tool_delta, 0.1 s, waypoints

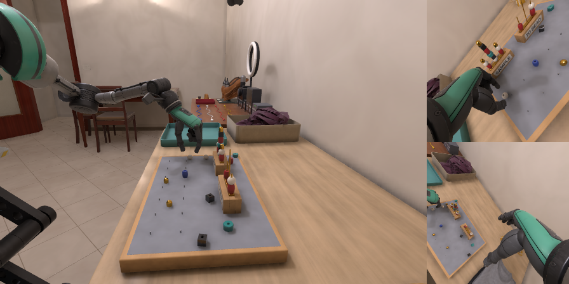R -19 -107 363, 0 100 0, 86 0 50, 96, tips 15 -12 123, 21 106 124, 4 106 125, -13 107 122, -28 104 102. L -75 250 677, 1 100 0, -96 1 27, 19, tips 15 -23 125, 15 -71 126, 6 -43 74, -10 -41 66, -21 -40 59. Camera 319, 0 32 95, 100 -1 0

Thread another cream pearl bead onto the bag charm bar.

R501501500500500501500 L500500504500500500499t500500500i500501500m500499500r500500501l499499499
